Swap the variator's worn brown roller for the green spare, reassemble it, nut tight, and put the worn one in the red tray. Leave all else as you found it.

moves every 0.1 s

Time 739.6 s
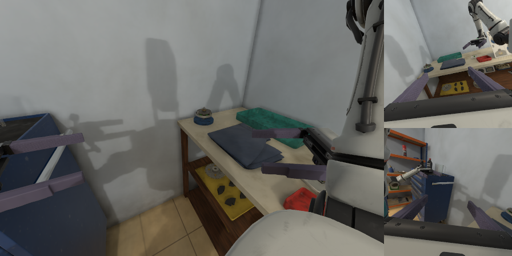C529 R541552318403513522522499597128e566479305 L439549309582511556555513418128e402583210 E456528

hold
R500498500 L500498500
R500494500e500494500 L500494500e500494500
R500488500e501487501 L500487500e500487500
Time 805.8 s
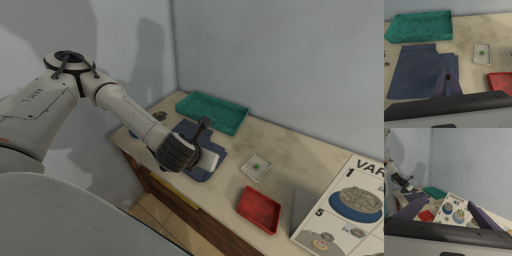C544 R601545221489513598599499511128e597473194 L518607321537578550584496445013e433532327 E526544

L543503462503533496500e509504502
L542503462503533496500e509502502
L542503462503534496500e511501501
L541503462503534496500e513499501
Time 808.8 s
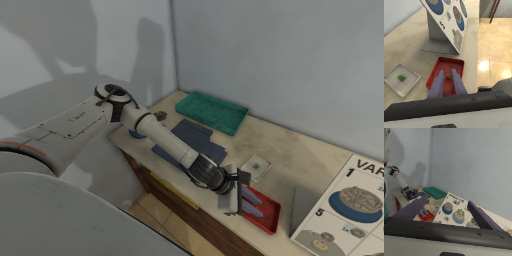C544 R601545221489513598599499511128e597473194 L557625283572567483478500403026e446551327 E526544

L500493500
L501485502500499500503
L503478510500491502500
L506476521499481504507
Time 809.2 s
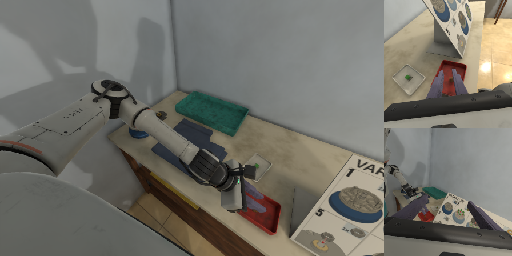C544 R601545221489513598599499511128e597473194 L558618286572568490487499401033e446548327 E526544

L511486535499474505500e511503499
L514499546499470506507e521508497
L516505551499469505500e525509496
L515506551499470505500
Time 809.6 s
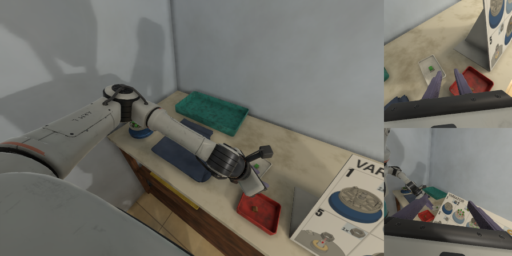C544 R601545221489513598599499511128e597473194 L564617307564574520532498405040e453551326 E526544

L514506549499471505500
L511508544499473505500
L507510528500481504500
L503511513500489502500
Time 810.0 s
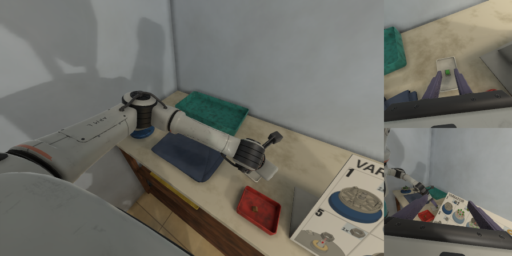C544 R601545221489513598599499511128e597473194 L568621322548579538562500422040e465554323 E526544

hold
L500502501
hold
hold
hold
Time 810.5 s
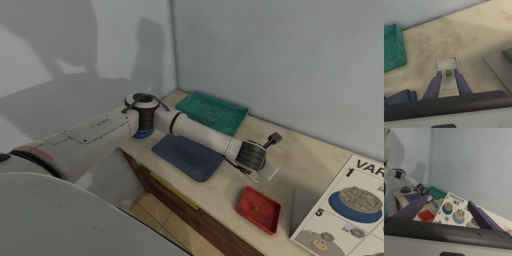C544 R601545221489513598599499511128e597473194 L568622323547579539564500423040e467555322 E526544

L502502502500500500495
L505503504500499500483e505498499
L508506505
L510507507
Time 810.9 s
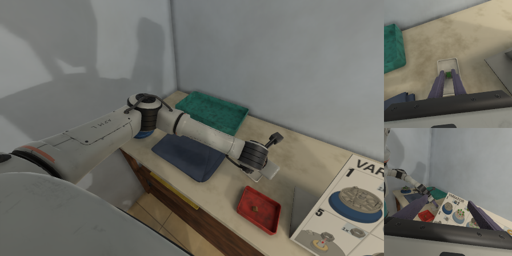C544 R601545221489513598599499511128e597473194 L570624325547579540565500424023e469555322 E526544

L507506505
L504504503
L502503501
L501502501
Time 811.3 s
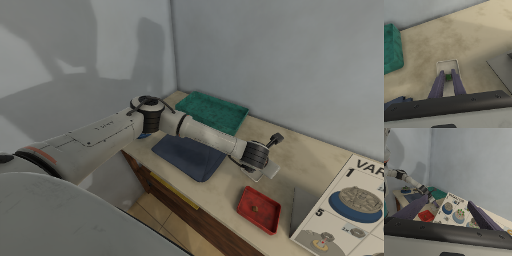C544 R601545221489513598599499511128e597473194 L572626326547579540565500424023e470556321 E526544

hold
hold
L500500500500500500485
hold
hold
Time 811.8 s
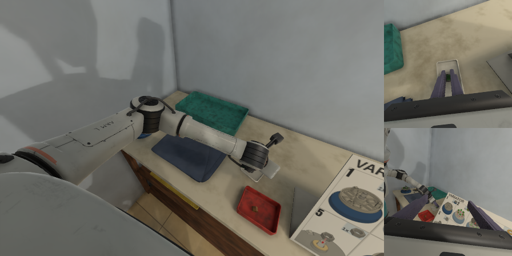C544 R601545221489513598599499511128e597473194 L572626326547579540565500424013e470556321 E526544

hold
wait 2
L500492500
L498484501500498500500
L485480508499489500500
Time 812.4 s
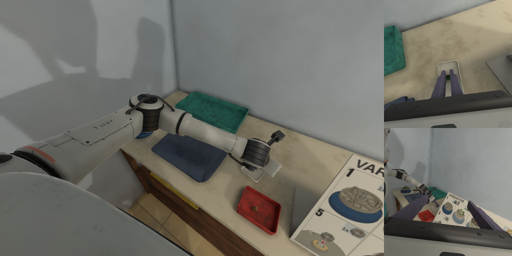C544 R601545221489513598599499511128e597473194 L572622327547579540566500424013e470555321 E526544

L469481515497479500500
L458485520496475499500e483493507
L453490522497474499500
L451492524497474500500
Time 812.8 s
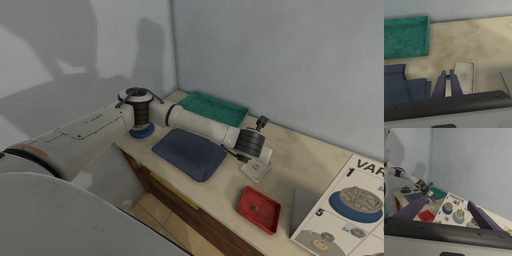C544 R601545221489513598599499512128e597473194 L555615335532580550587495452013e463552324 E526544

L450493523497474500500
L450493522497473499500
L450493522496473499500
L450493522496474500500e478495503
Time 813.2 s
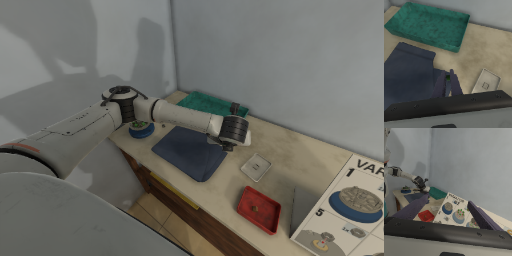C544 R601545221489513598599499512128e597473194 L533612345512583555599492490013e452552326 E526544

L450493522497474500500e479495502
L450492521497474500500e479497501
L450493520496474500500e476495501
L451493520497474499500
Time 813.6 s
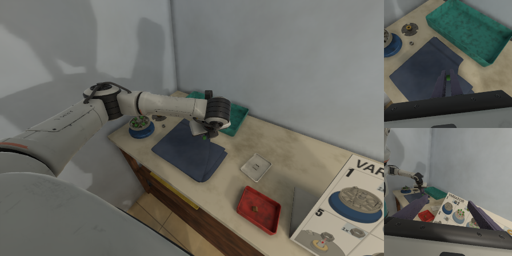C544 R601545221489513598599499512128e597473194 L510609354492586550595492530013e441550327 E526544

L452492520498474498500
L452492520499474498500
L452492520500474497500
L452492519501474497500
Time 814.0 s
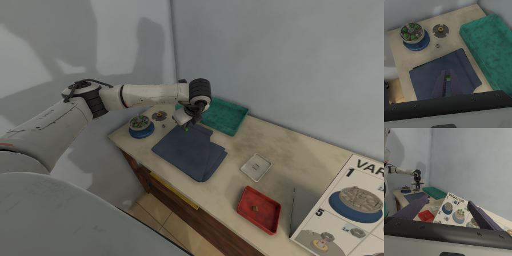C544 R601545221489513598599499512128e597473194 L489605363477588542575489565013e430549326 E526544

L452492519501474497500
L453493519500474497500
L453493519500474497500
L454492519500475497500
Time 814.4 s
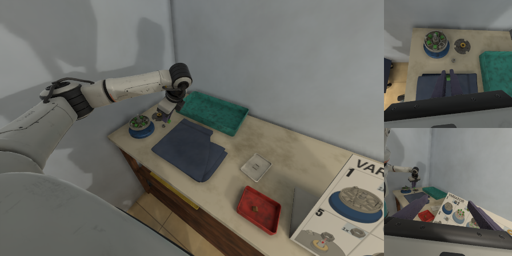C544 R601545221489513598599499512128e597473194 L467602371466589530542485590013e420548323 E526544

L454492519500475497500
L453493519501474497500
L454495518501473497500
L456502517501470497500
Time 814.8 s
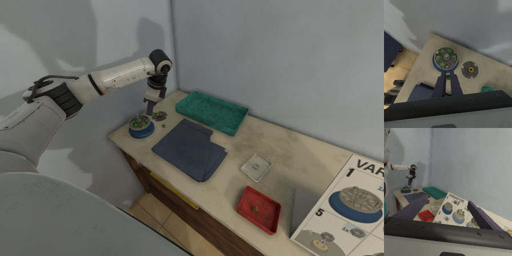C544 R601545221489513598599499511128e597473194 L446599379462591515502484599013e415546321 E526544

L461510516502469497500
L477521509502476498500
L493527502502485499500
L501525500
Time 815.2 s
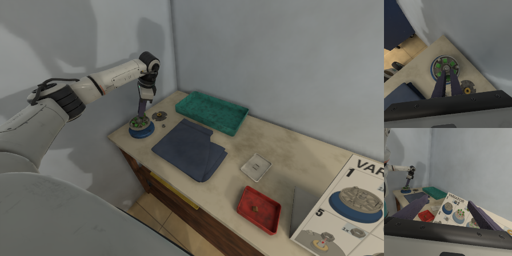C544 R601545221489513598599499511128e597473194 L435607383462592502465483592013e416549322 E526544

L502518500501499500500
L500509500
L500503500
Le499497500
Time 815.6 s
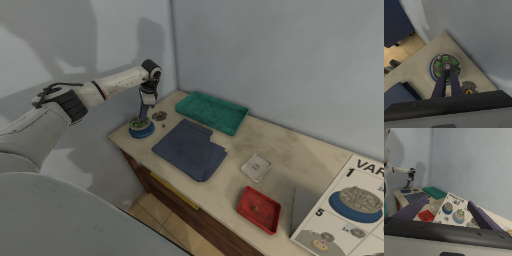C544 R601545221489513598599499511128e597473194 L436612383462592503464482592013e416551321 E526544

hold
hold
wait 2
L500501500
L500502500
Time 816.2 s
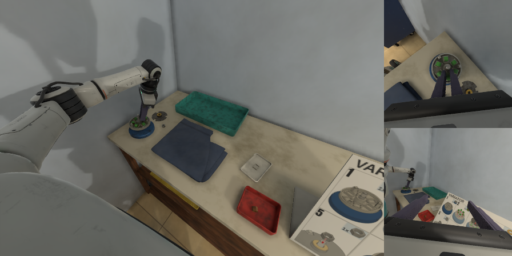C544 R601545221489513598599499511128e597473194 L436612383462592503464482592013e416550321 E526544

L500503500
L500503500
L501502499
L501501499499500499500
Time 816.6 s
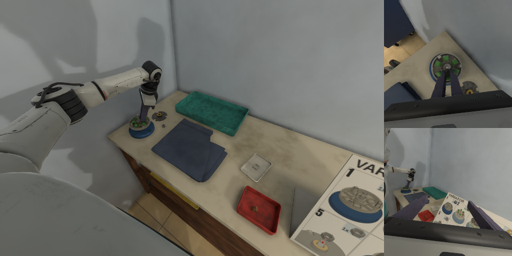C544 R601545221489513598599499511128e597473194 L436613383462592503464482592013e416550321 E526544

L500501500495500498500
L499502501491500497500
L499503501490500496500
L500503502491500496500
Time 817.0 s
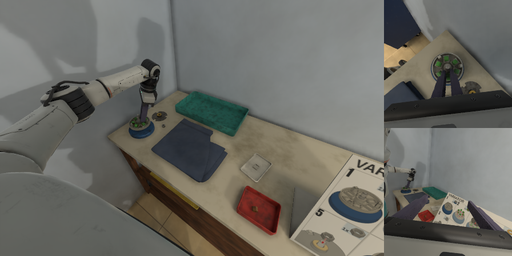C544 R601545221489513598599499511128e597473194 L435614383466594492463495593013e422550323 E526544

L500501501495500498500
hold
hold
hold
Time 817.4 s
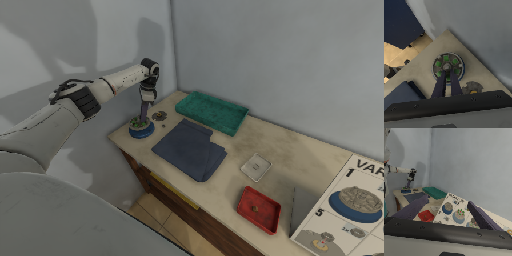C544 R601545221489513598599499511128e597473194 L435615384468594487463500593013e425550324 E526544

L500501500500500500510
L500500500500500500504
hold
hold
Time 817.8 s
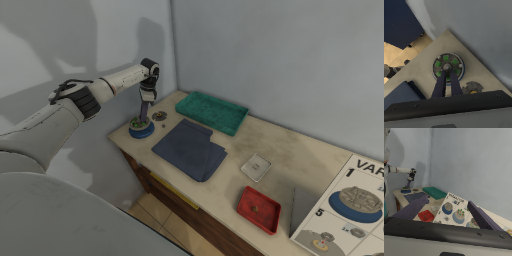C544 R601545221489513598599499511128e597473194 L435615384468594487463500593013e425550324 E526544

hold
L500502500
hold
hold
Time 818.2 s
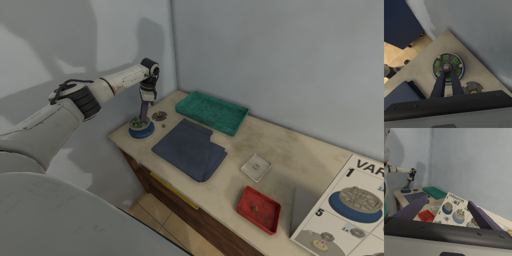C544 R601545221489513598599499511128e597473194 L435615384468594487463500593017e425550324 E526544

hold
L500496500
L500491500500500500505
L500484500
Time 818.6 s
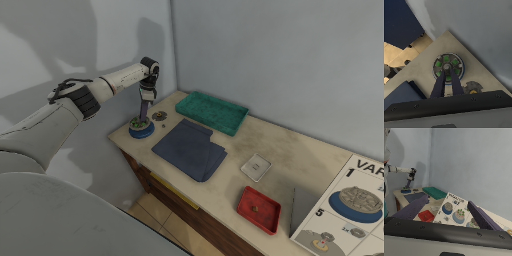C544 R601545221489513598599499511128e597473194 L436613384468594488463500593017e424549324 E526544

L500479500
L500481500
L500486500
L500492500
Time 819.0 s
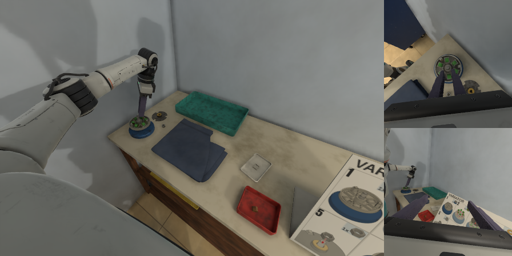C544 R601545221489513598599499511128e597473194 L436605384468594488463500593022e424546325 E526544

hold
hold
hold
L500496503499507502503
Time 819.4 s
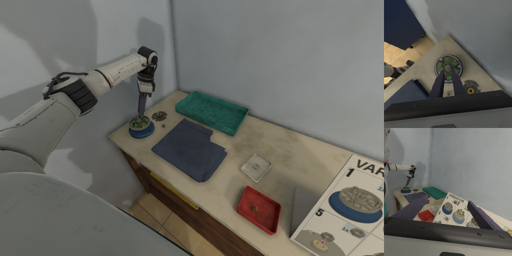C544 R601545221489513598599499511128e597473194 L435604384467594488465500594022e424545325 E526544

L501494508499516505508
L506503520501528509500
L512514532503538512514
L516523539503543514500
